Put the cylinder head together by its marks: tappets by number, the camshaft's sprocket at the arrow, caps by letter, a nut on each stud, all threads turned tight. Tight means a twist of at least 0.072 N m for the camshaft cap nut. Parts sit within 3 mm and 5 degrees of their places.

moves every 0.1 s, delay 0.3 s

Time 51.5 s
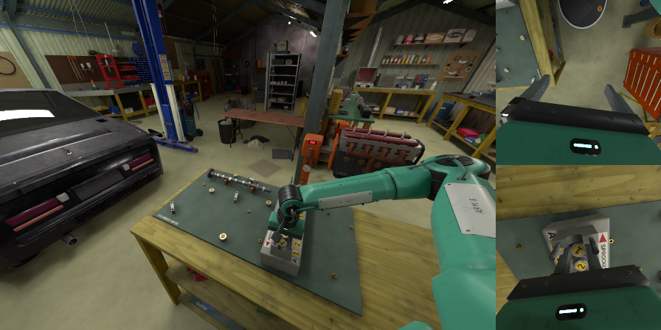C532 R532642339500600500407500537029e620558326 L407528284500600500435500424110e356507214 E484532

hold
hold
R500498499
R500493499
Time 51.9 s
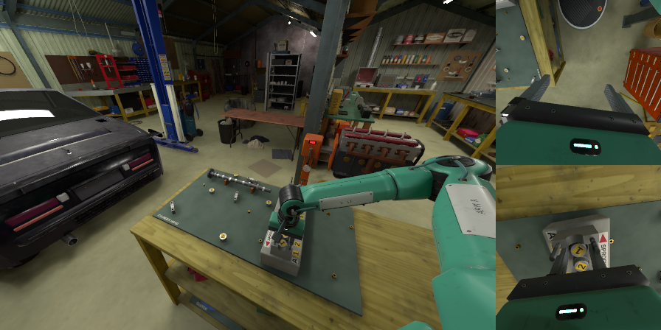C532 R533642339499600500407499537040e621558326 L407528284500600500435500424110e356507214 E484532

R499484499
R497470500e499485499
R492459502500500499505
R481456506
R469461510500500500500
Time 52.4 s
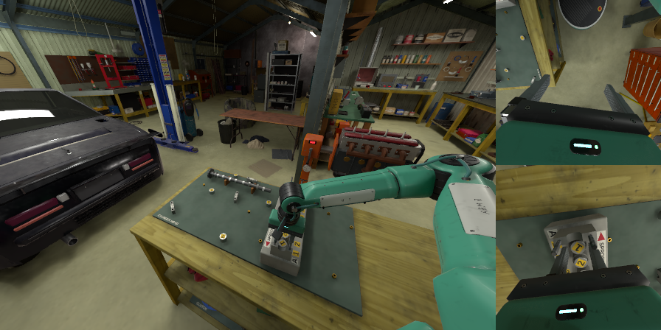C532 R532638338499600500407499537040e621557326 L407528284500600499435500424110e356507214 E484532

R457476514
R449490517e449491528
R447504518e444498528
R447512518e446503524
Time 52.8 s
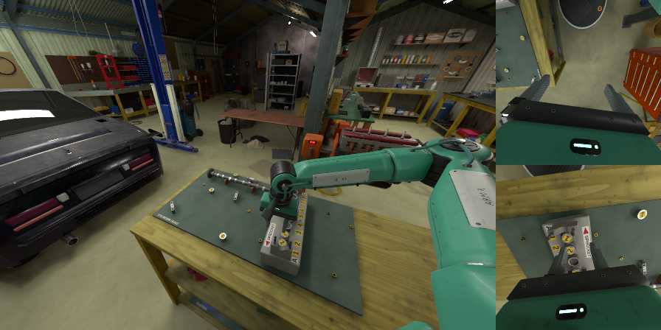C532 R523621342499600500407500537045e615549329 L407527284500600500435500424110e356506214 E484532

R450522516
R453527516
R456531515
R458535515
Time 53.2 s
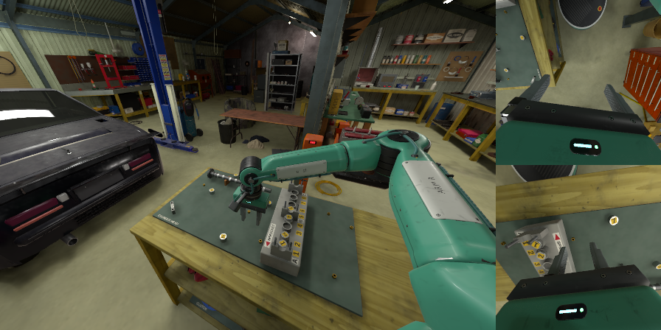C532 R504623349500600500407500537045e594548339 L407528284500600499435500424110e357507214 E484532

R464539513
R470542511
R480541508
R489535505e480518501
